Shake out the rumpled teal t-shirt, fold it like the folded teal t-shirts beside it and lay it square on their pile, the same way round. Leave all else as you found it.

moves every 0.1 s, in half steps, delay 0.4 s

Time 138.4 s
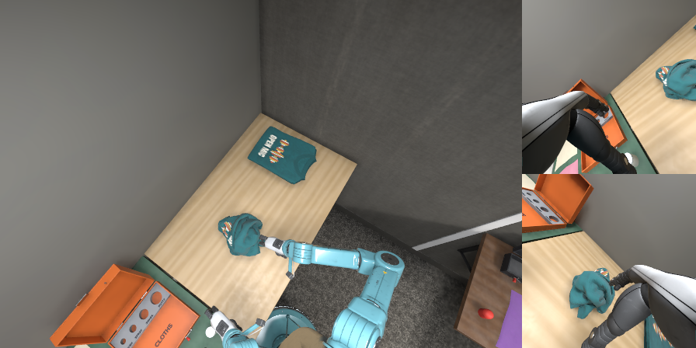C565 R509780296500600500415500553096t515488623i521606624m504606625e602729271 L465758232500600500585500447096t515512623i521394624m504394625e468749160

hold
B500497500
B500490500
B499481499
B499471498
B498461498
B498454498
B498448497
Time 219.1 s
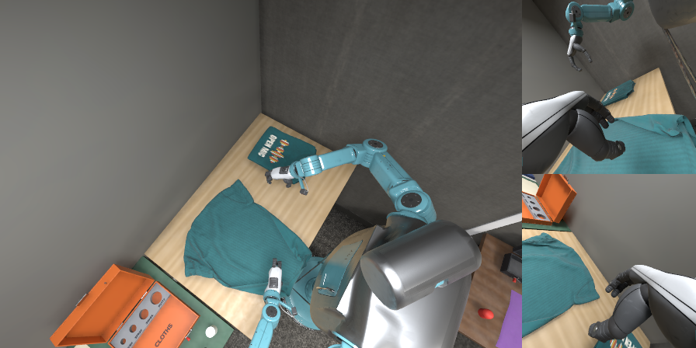C565 R516754360500600500404500529062t515508624i521585626m504586625e607722378 L515793277516591537500538407037t516479624i521427625m504427625e485719181

L481446515494518498500e510516496
L466456504486510503500e510514494
L446466496480500507500e510510494
L428474489473490511500e508510494
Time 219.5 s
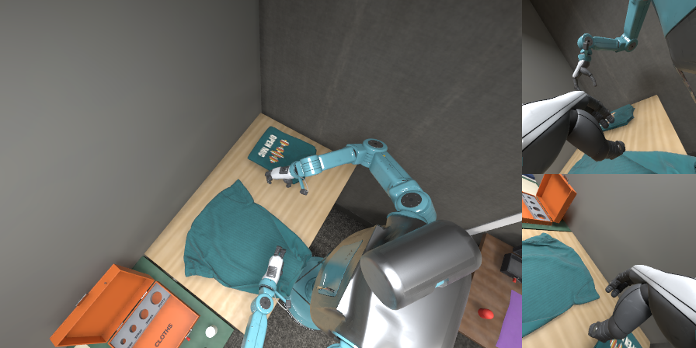C565 R516753360500600500404500529062t515508624i521585626m504586625e607722378 L518777287533584543490549413037t516479624i521427625m504427625e486721181

L411478482469480515500e508510494
L395480473467468516500e508508494
L386478465467456516500e510508490
L382476456469448515500e508506492
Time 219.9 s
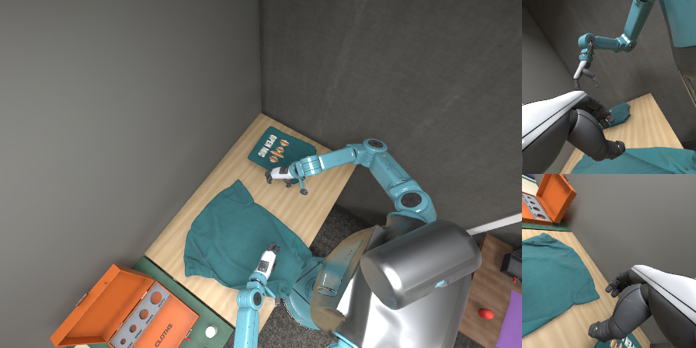C565 R516754360500600500404500529062t515508624i521585626m504586625e607722378 L507768286530591529485535407037t516479624i521427625m504427625e488724180

L384474451473444513500e508506492
L390470445477442513500e508506492
L403468441481442511500e508504492
L416470444488446509500e506504492
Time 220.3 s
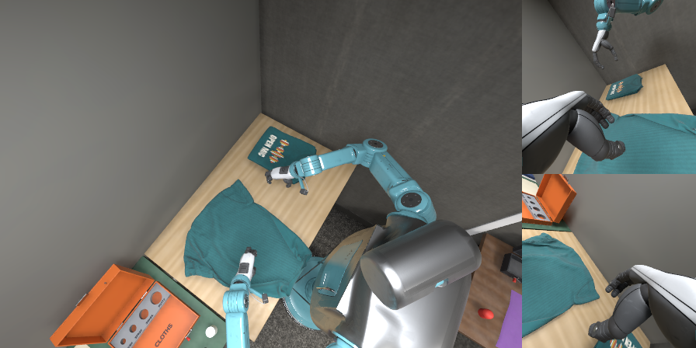C565 R516754360500600500404500529062t515508624i521585626m504586625e607722378 L486764280516598515507514401037t516479624i521427625m504427625e490726178

L432474449492454508500e504502494
L448478458494464506500e504502496
L463482468496474504500e502500498
L481490481498484504500e502502500
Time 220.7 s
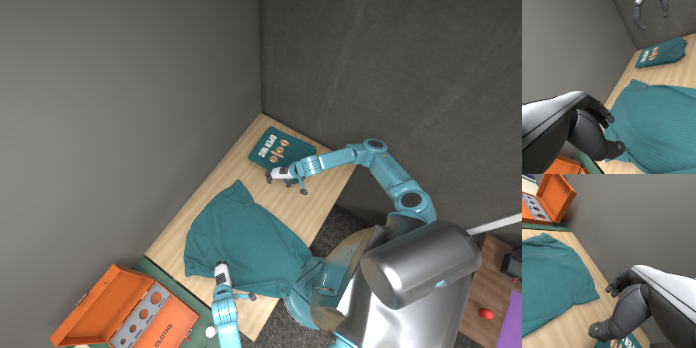C565 R516754360500600500404500529062t515508624i521585626m504586625e607722378 L463758267504600504547501412037t516479624i521427625m504427625e492727176

L492496494498492502500e500502500
hold
hold
L502500500
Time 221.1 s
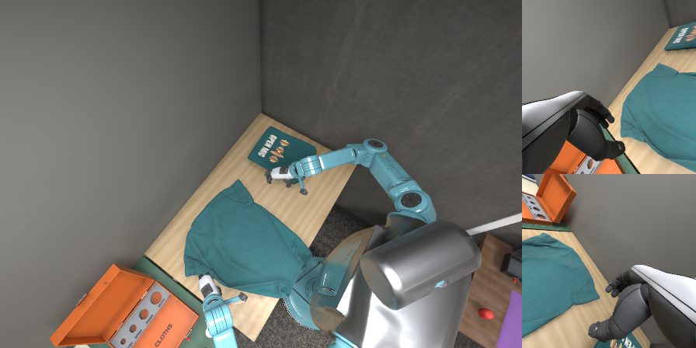C565 R516754360500600500404500529062t515508624i521585626m504586625e607722378 L453754258500600500568500426037t516479624i521427625m504427625e493727175

hold
R500506500 L500506500
R500516500e498520498 L500516500e500514500
R500528500e496538496 L500528500e498528500
R500536500e496550498 L500538500e498538500
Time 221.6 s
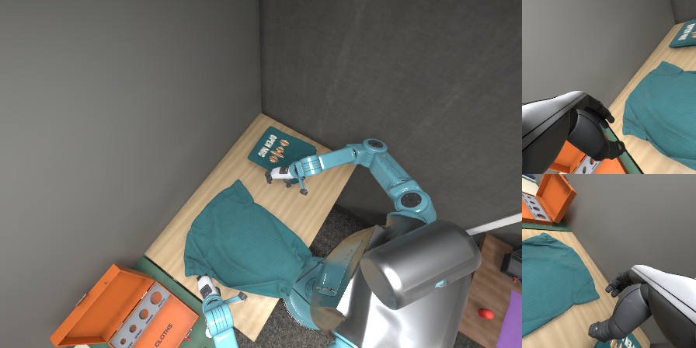C565 R516754360500600500404500529062t515508624i521585626m504586625e607722378 L452753258500600500569500427037t516479624i521427625m504427625e492727175

R498544500e496554496 L500544500e498542498
R500554500e498558494 L500554500e500544498
R500552500e498556496 L500552500e500544498
R500546500e498552500 L500546500e498542500
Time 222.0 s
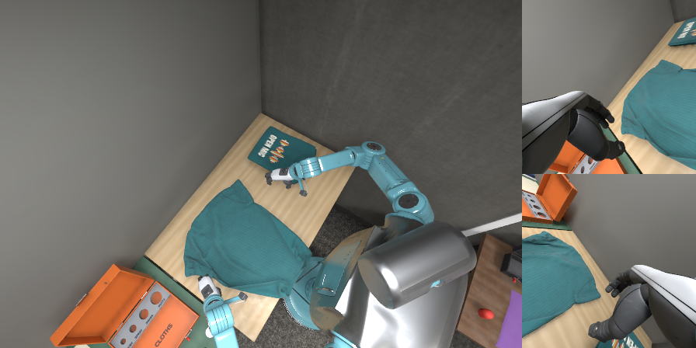C565 R516758360500600500404500529062t515508624i521585626m504586625e607726377 L452758258500600500568500427037t516479624i521427625m504427625e493730175

R500542500e496548500 L498540500e496542500
R500542500e496548500 L498542500e496540500
R500544500e496548500 L500544500e496540500
R500540500e496548502 L502542500e496540500
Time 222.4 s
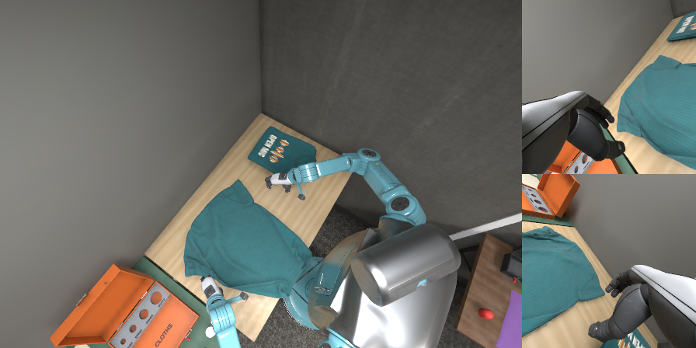C565 R516769360500600500404500529062t515508624i521585626m504586625e606738376 L453769258500600500568500427037t516479624i521427625m504427625e493740175

R500540500e496548502 L500540500e496540500
R500544500500500498500e496548502 L500542500e496540500
R500544500e496550500 L500544500e496540500
R500542500e498548500 L500542500e496540500
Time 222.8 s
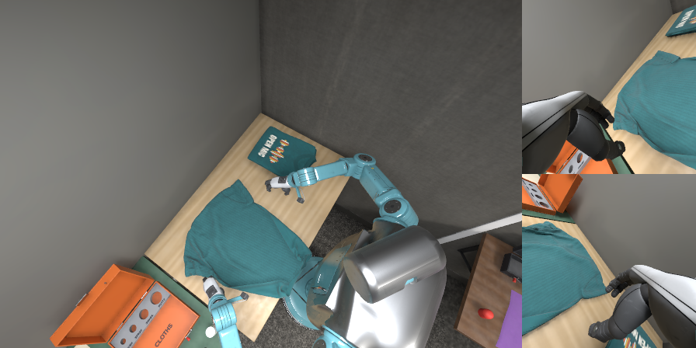C565 R516778360500600500404500529062t515508624i521585626m504586625e606749377 L452778258500600500568500427037t516479624i521427625m504427625e492749174

R500538500e498546502 L500538500e494538500
R500538500e498546504 L500538500e494538498
R500540500e496548502 L500540500e494538498
R500540500e498550502 L500542500e494538498
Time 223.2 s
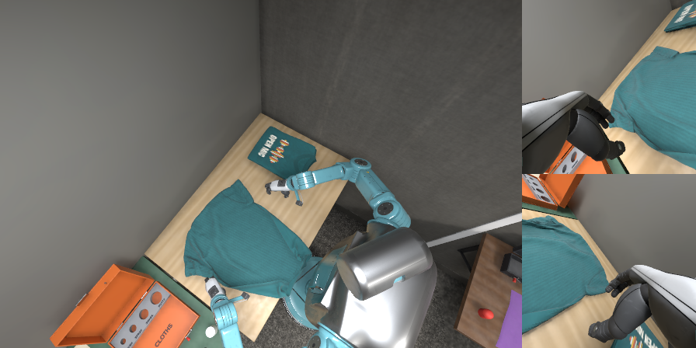C565 R516787360501600500404500529062t515508624i521585626m504586625e605759377 L452787258500600500568500427037t516479624i521427625m504427625e491757174

R500540500e496550502 L500542500e494538498
R500538500e496550502 L500538500e494538498
R500530500e494546504 L500530500e492534498
R500520500e494536504 L500518500e492524498
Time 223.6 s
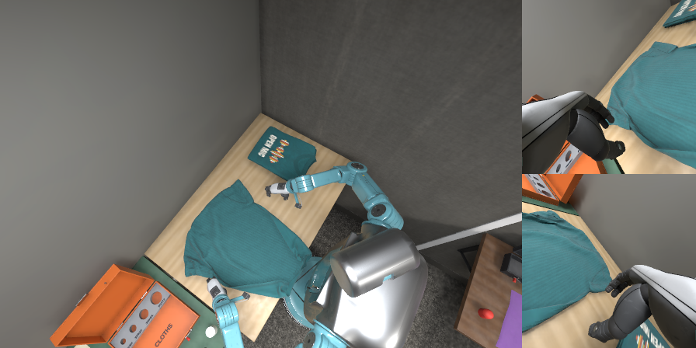C565 R516796360500600500404500529062t515508624i521585626m504586625e605769377 L452796258500600500568500427037t516479624i521427625m504427625e490766174

R500510500500500502500e496520500 L500508500
hold
R502500500500500500500
R500502500
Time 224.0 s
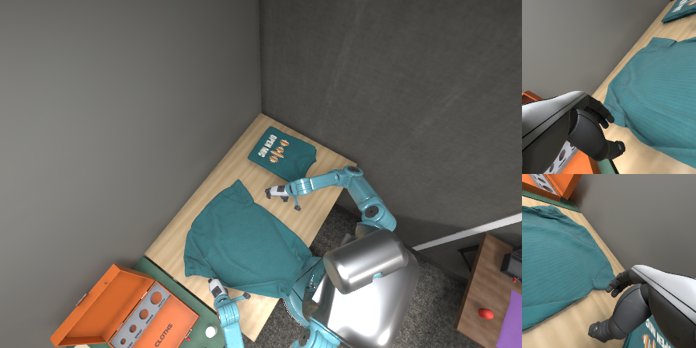C565 R516803360501600500404500529062t515508624i521585626m504586625e603780378 L452803258500600500568500427037t516479624i521427625m504427625e489773173

L500502500
R498502500t500503500i500499500m500498500 L500502500500502500500t500502500i500498500m500498500
R483502511502490500500t500506500i500496500m500495500 L486502507500512502500t500507500i500493500m500493500
R461504524506476500500 L465504514498522506500m500494500
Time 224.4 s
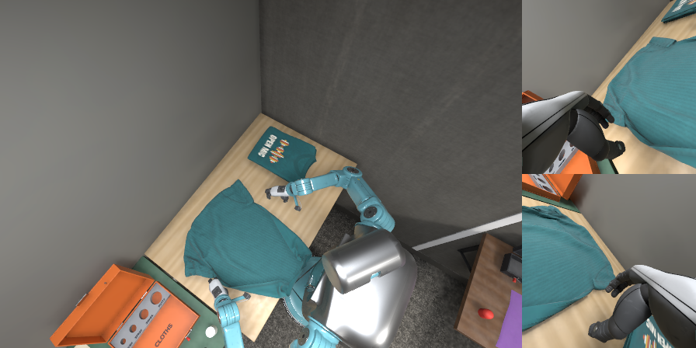C565 R516803360500600500404500529062t515508624i521585626m504586625e603782378 L452803258500600500568500427037t516479624i521427625m504427625e488775173

R446506534508468500500i500496500m500495500 L453506520498530508500i500496500
R444506533508466502500t500506500i500496500m500498500 L451506522498532508500
R446506532508466502500t499500500i500499500 L453504522498532508500
R448506534510466502500t500506499i500495499m500497499 L453504522498532508500
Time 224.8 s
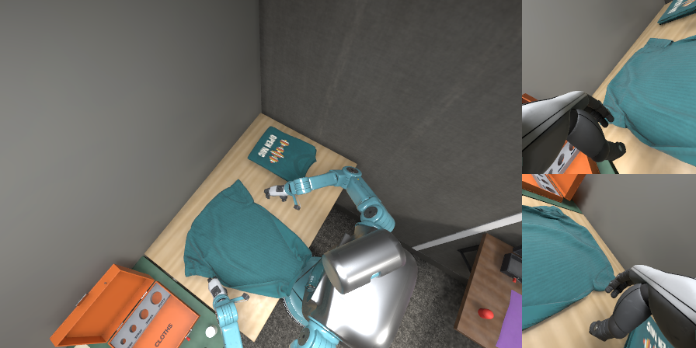C565 R514804362500600501403500524056t515512624i521583626m504583625e602782378 L450804259499600500564501423045t515483624i521423625m504423625e488775173

R446504536508466502500t500499500i500500499m500499500 L451506520498530508500
R446504534508468502500i500501500 L453506520498530508500
R446506534508468502500t500497500 L453506520498532510500
R448506534510466500500 L453506520498532510500
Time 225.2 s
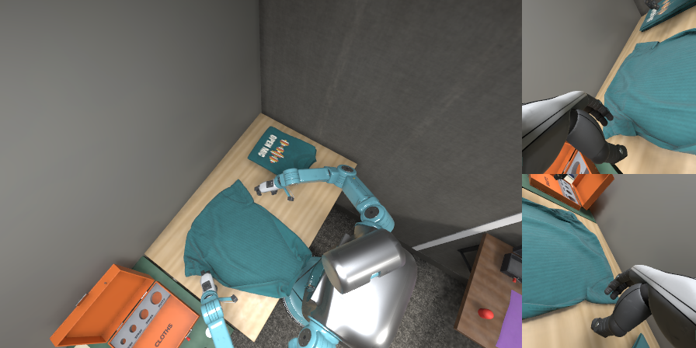C565 R500805370498600508400498496048t515516624i521579625m504579625e593779379 L438805264492600498542502409050t515486624i521421625m504421625e483775181

R448506534510466500500 L453506520498532508500
R446504534508466502500 L451504518498532508500
R446506534508468502500 L451506520498530510500
R448506534510468502500 L453506520498530510500
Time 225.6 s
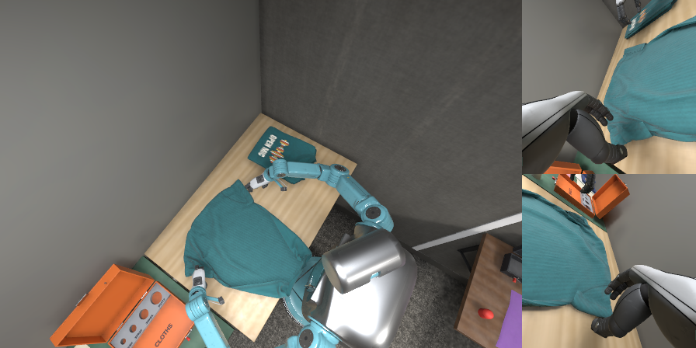C565 R490806377495599512403498475049t515515624i521580625m504579625e586776378 L429806268487599499522502403050t515486624i521421625m504421625e479776187

R467504522508478500500 L469504513498522506500
R488502509
hold
hold
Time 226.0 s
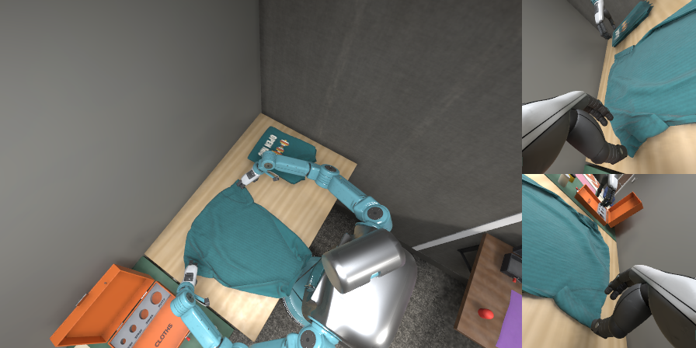C565 R479807384490598516412499452050t515515624i521580625m504579625e573771375 L419807272481598501499501400050t515486624i521421625m504421625e475774198

R500502502500500500500
hold
R500502500 L500504500
R500516500e498524498 L500516500e500518504
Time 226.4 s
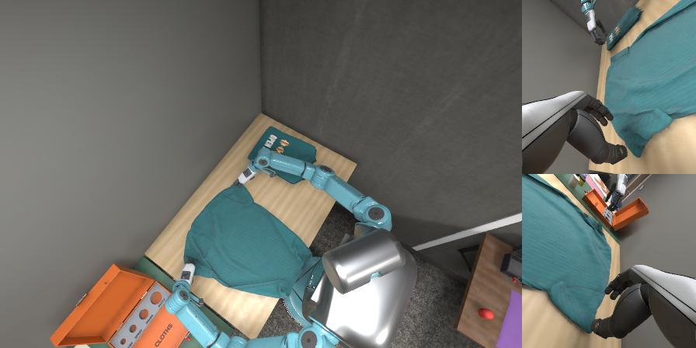C565 R476807386489598518416500446050t515514624i521580625m504579625e567768373 L416807273479598502492500400050t515486624i521421625m504421625e473773203

R500534500e496550498 L498532500e498540506
R498550500e496564500 L498548502e498556504
R498556500e496566500 L500556502e498558502
R500548500e498560502 L502548500e496554500
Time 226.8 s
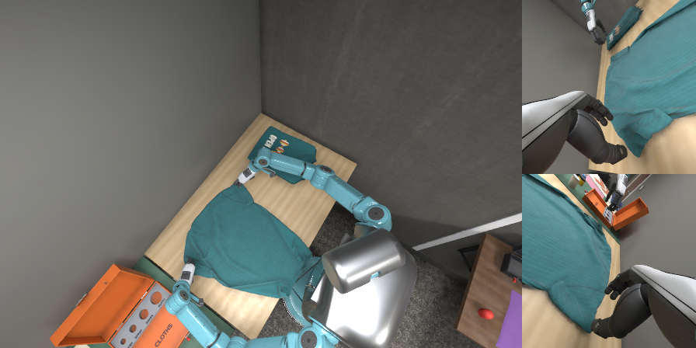C565 R475808386489598518416500446050t515514624i521580625m504579625e567768373 L416808273479598502493500400050t515486624i521421625m504421625e473773203

R502540500500500500500e498554506 L500540500500500500500e494548500
R502538500e498552506 L500538500e494546500
R500538502e498552506 L500538500e494546498
R500534500e498552508 L500534500e494546496
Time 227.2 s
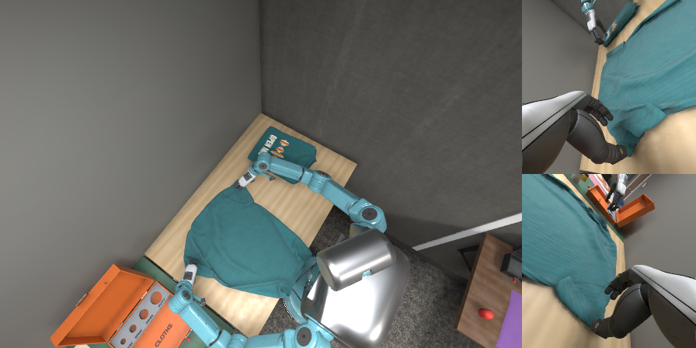C565 R475819386489598517416500446050t515514624i521580625m504579625e566780372 L416818273480598501493500400050t515486624i521421625m504421625e473783203

R500522500e498550510 L500524498e490542496
Re498530506 Le494526496
R500498500 L500498500
hold
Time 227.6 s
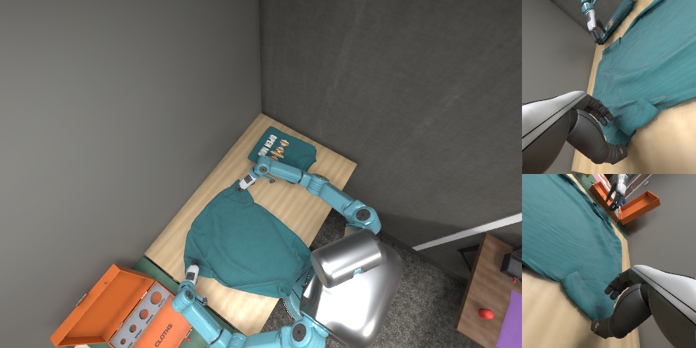C565 R475828386489598517416500446050t515514624i521580625m504579625e566795374 L416827273480598501493500400050t515486624i521421625m504421625e472796203

hold
hold
R496518502 L496520504
R494534504 L492536508
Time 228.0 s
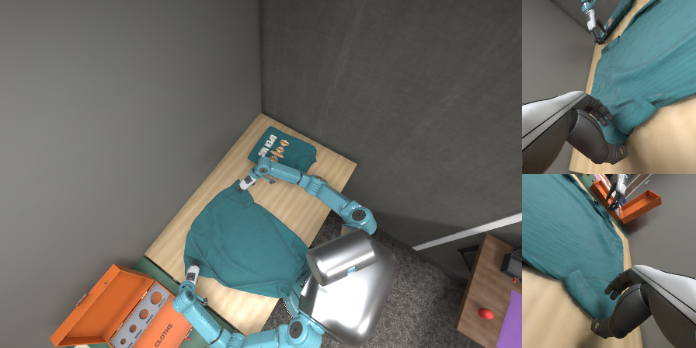C565 R476828386489598518416500446050t515514624i521580625m504579625e565798375 L416828273479598502493500400050t515486624i521421625m504421625e471799202

R492542506500500502500 L489544512
R492540508 L489540512
R496528506 L494528508
R498518502 L496518502
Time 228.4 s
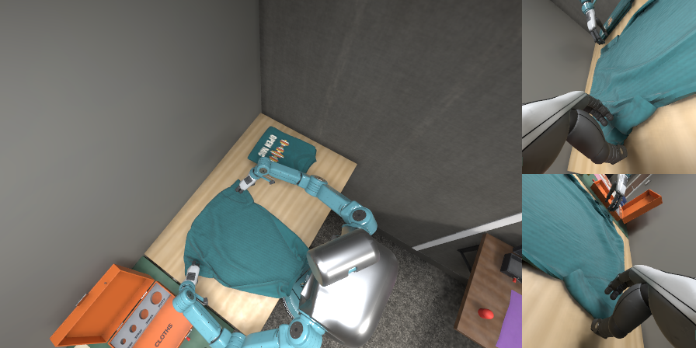C565 R475831386489598517416500446050t515514624i521580625m504579625e565798374 L415831274480598501493500400050t515486624i521421625m504421625e471800203

R498512500 L498512500
R498512500 L498512502
R498512502 L498512502
R498512502 L498514502
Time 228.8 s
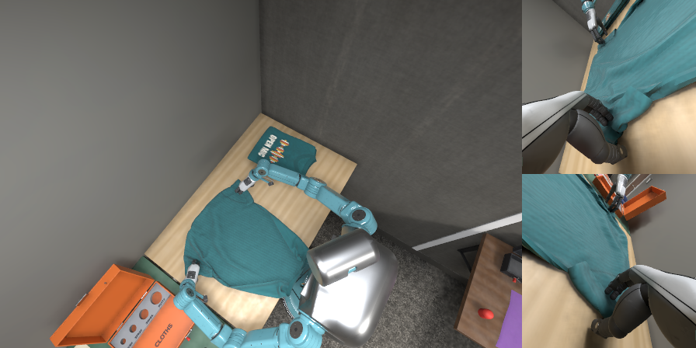C565 R474838387488598517416500446050t515514624i521580625m504579625e564800373 L413838276480598501493500400050t515486624i521421625m504421625e471802206

R498512502
Li500498500
hold
Li500497501
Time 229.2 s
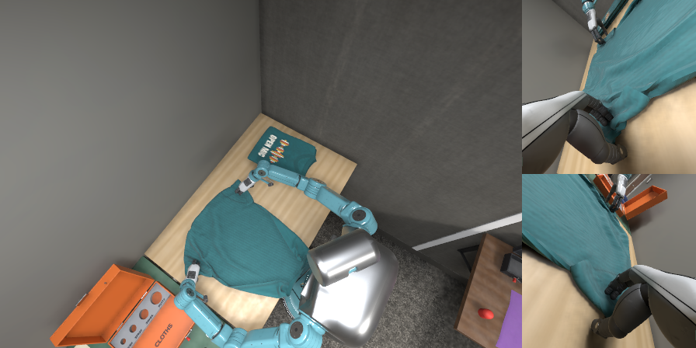C565 R473840387488598517416499446049t515514624i521579625m504579625e564801372 L413839276479598502492500400049t515486624i521422625m504421625e472802206

hold
Rt500502500i500499500m500499500 Lt500498500i500500501m500501500
Rt500506500i500495500m500495500 Lt500495500i500504500m500505500
Lt500495500i500505500
Rm500495500 Lt500495500i500505500m500505500
Rt500504500i500496500m500495500 Lt500496500m500505500
Ri500495500m500495500 L498512496t500496500i500505500m500505500
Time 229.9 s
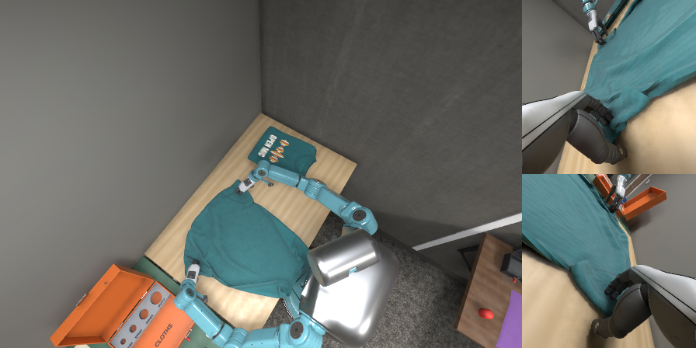C565 R473840387487598517416498445048t515515624i521578625m504578625e564801372 L413840276479598503492501400048t515485624i521423625m504422625e472802207

Rt500503500m500495500 Lt499496500m500505500
Rt500503500m500495500 Lt499496500i500505500m500505500
Rt500504500i500495500m500495500 Lt500496500i500505500m500505500
Rm500495500 Lt500495500m500505500
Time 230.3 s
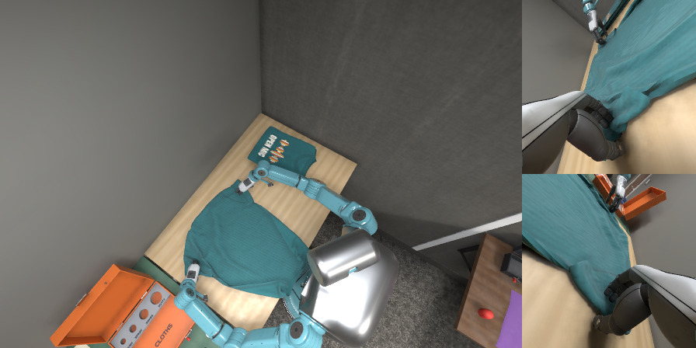C565 R473840387487598517416498446037t515521624i521575625m504572625e564801372 L413840277479598503492502400038t516480624i521426625m504428625e472803207

Rt500504500m500495500 Lt500495500i501500500m500505500
Rt500504500i501495500m500495500 Lt500495500m500505500
Rt500504500m500495500 Lt500495500m500505500
Rt500504500i500495500m500495500 Lt500496500m500506500
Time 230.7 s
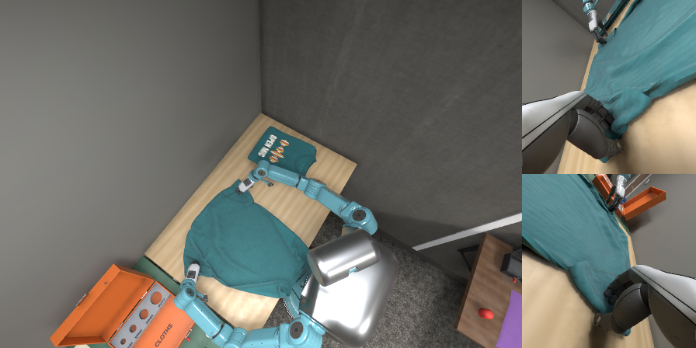C565 R473840387487598517416498446029t515525624i521573625m505565625e564801372 L413839277479598503493502400029t515475625i521429625m504434625e472803207

Rt500504500i500494500m500495500 Lt500495500m500506500
Rt499504500i500499500m500495500 Lt500495500m500506500
Rt499504500m500495500 Lt500495499m500506499
Rt500504500m500495500 Lt500495499m500506499
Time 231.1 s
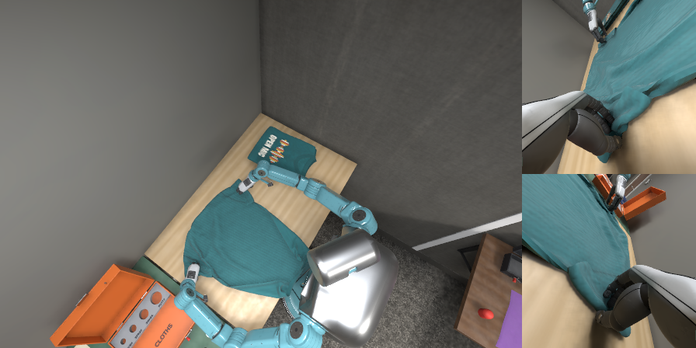C565 R473840387487598517416498446021t516529624i521570626m505559625e563801372 L413840276479598503493501400020t515469625i521428625m504440626e472803207

Rt500504500m500494500 Lt500496500m500506499
Rt500505500m500494500 Lm500505500
Rt500505500m500494499 Lt500496500
Rt500506500 Lt500494499
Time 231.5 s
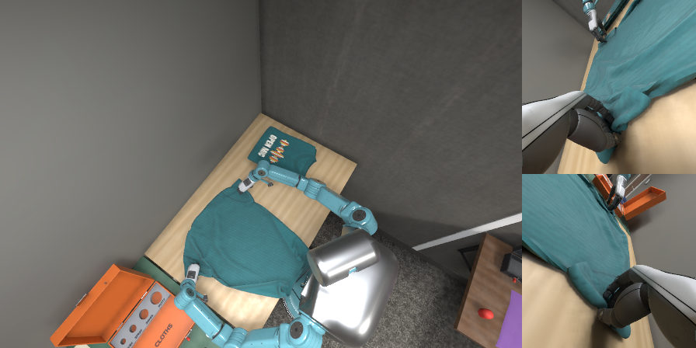C565 R473840387487598517416498446013t515534624i521569626m505554626e564801372 L413840276479598503493501400011t515464624i521428625m504447625e472802207

Rt500507499m500497498 Lm501503499
Rt500509499 Lt500493499
Rt500509497i500496499m500495497 Lt500493498i500503500m501504498
Rt502523490i500486496m501489494 Lt502478491i500513497m501510495
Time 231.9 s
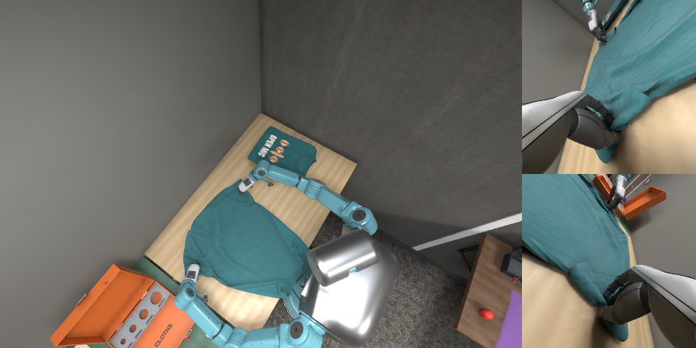C565 R473840387487598517416498446008t515536625i521569625m504550627e564801372 L413839276479598503493501400008t515462625i521428625m503451626e472802207

Rt504536480i499477492m501484491 Lt504464480i499523493m501515491
Rt505539476i499476491m501481489 Lt505460476i499525491m501518489
Lt503465478
Li500519493
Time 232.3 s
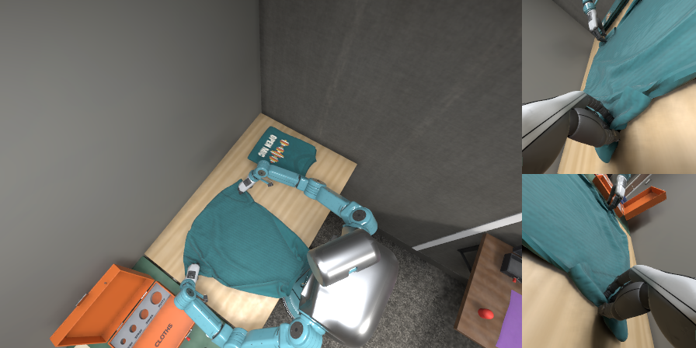C565 R473840387487598517416498446004t516540625i521568625m504551627e563801372 L413839276479598503493501400006t516460625i521428625m504450627e472802207

Lm501514492
hold
Lm501510493
L500510498498500500500
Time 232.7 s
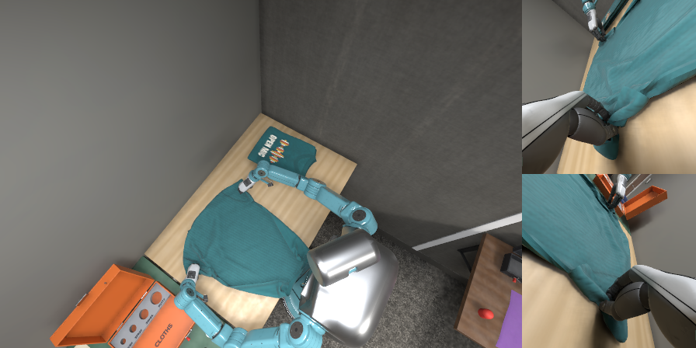C565 R473840387488598517416499446000t518545623i519560623m504551627e564801372 L413840276479598502493501400000t519452622i520436623m504454625e472803207

Lm501507495
hold
Li499521492
hold
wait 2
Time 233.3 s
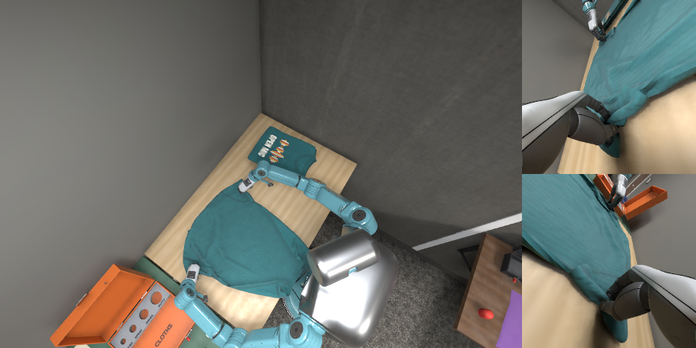C565 R473840387488598517416499446000t518545623i519561623m504551627e564801372 L413840276479598503493501400000t519450622i521435624m505461621e472803207

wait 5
R502500502 L498504496
R502494502 L498496494
R500488502 L496490494
R500484502 L496486494
R502488504 L492488490
R502496504 L489494485
R502500504 L487498483
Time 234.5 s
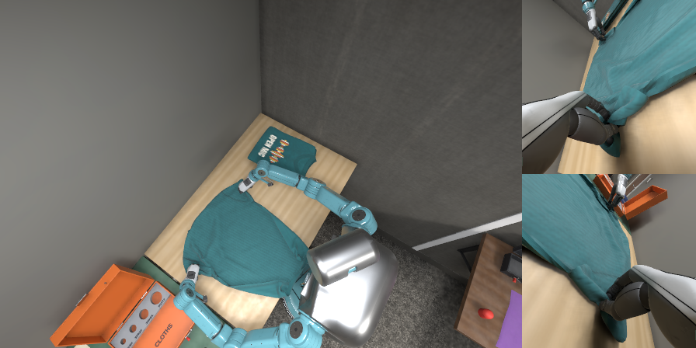C565 R473839387488598517416500446000t518546623i519561623m504550626e564801372 L413839275479598502493500400000t519450622i521435624m505461621e472802206

R502500504 L489500483
R504500506 L489500483
R502500506 L489500485
L492500492
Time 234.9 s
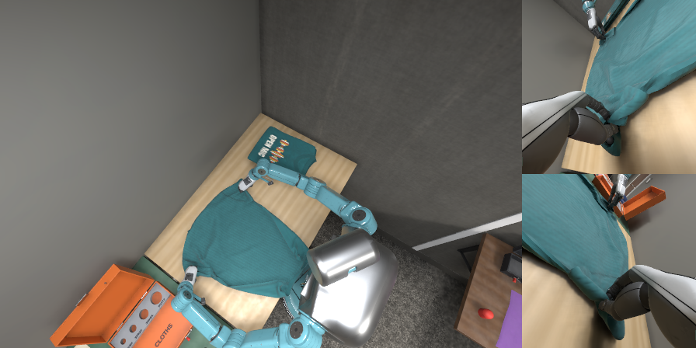C565 R473837388488598517416500446000t518546623i519561623m504549626e564800373 L411837273479598502493500400000t519450622i521435624m505461621e471801206

R500500500
hold
hold
hold
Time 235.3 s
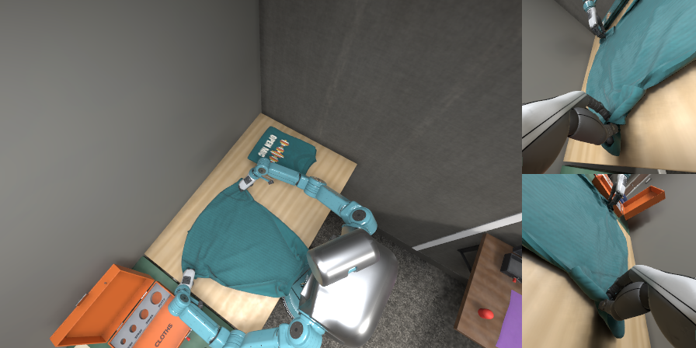C565 R474837389488598517416500446000t518546623i519561623m504549626e564799373 L409837270479598502493500400000t519450622i521435624m505461621e470800205

hold
L506484510500506500500
L511466521500510500500
L515456527500514500500
L515458529500514500500
L515466529500512500500
